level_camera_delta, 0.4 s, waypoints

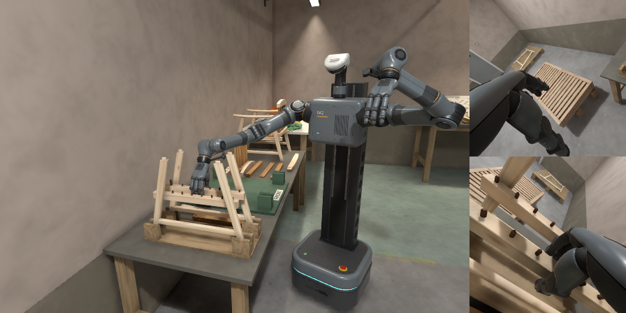R -166 510 1204, 0 100 0, -34 0 -94, 36, tips 17 20 124, 26 72 125, 6 72 124, -15 73 121. L 481 154 964, 0 100 0, 63 0 78, 96, tips 17 13 122, 29 -106 123, 6 -107 125, -18 -107 121. Base. Camera 703, -1 27 96, 100 4 0

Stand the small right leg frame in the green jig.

R500500500500500500485t500508500i499491500m500492500r500492500 L500500500 B500500500
